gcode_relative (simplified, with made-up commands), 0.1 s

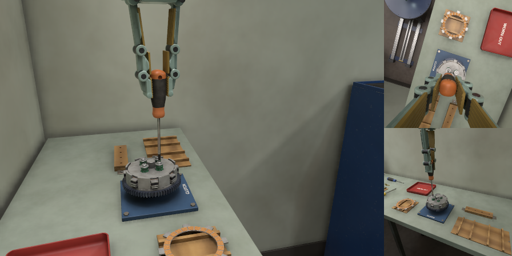R 770 -13 277, 0 0 -100, 65 76 0, 31. Base. Camera 429 524 395, 42 -85 -32, -90 -44 0

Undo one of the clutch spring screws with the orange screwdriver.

G91 G1 X0.0 Y0.5 Z0.2 A0.0 B-0.1 C-8.9 S21.4
